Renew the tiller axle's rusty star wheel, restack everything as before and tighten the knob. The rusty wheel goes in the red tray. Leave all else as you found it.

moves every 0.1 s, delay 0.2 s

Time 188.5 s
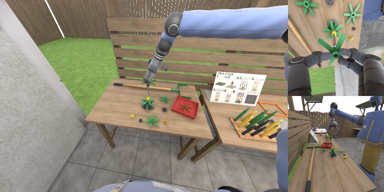C543 R506599395468595505461492408019t500476658i515518660m485516661e631510342 E501543

hold
R500500499
R500502499499501500500
R500503499498502501500e502503500
R499504500
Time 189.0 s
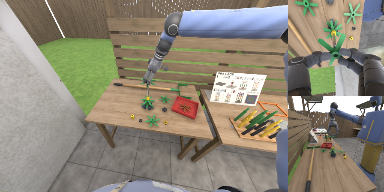C543 R506599395468595505461492408019t500476658i515518660m485516661e630510343 E501543

R499504499
R499504499
R499503499
R499504499
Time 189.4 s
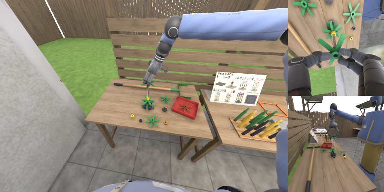C543 R506601396467594504460490409019t500476658i515518660m485516661e631511343 E501543

R499504499
R499504499
R499503499
R499503498
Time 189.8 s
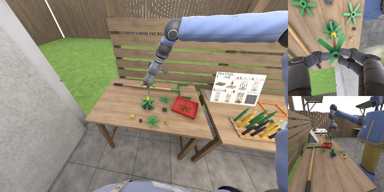C543 R506604396467594504460490409019t500476658i515518660m485516661e631512343 E501543

R499502498
R499500499
hold
hold
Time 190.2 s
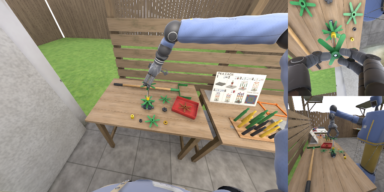C543 R506606396467594504460490409019t500476658i515518660m485516661e631514344 E501543

R499504499
R499510499
R499519499t500515493i500486493m500487493
R499525499
